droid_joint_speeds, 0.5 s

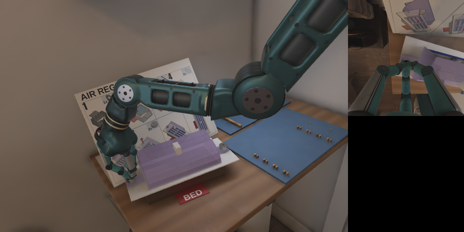R joints -52 25 73 15 -63 154, 366 399 86, -1 -6 -100, -26 -96 6, 0, tips 0 -6 152, 5 3 153, -5 3 153. Torso joints 803. Base. Camera -157 422 525, 83 -27 -49, -37 -92 -12

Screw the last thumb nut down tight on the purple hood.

[0.15, 0.27, -0.42, 0.76, -0.67, -1.66, 0.75, 0.000, 0.009, -0.007, -0.010, -0.007, -0.012, 0.008, -0.005, -0.013, 0.001, 0.000, 0.000, 0.000]
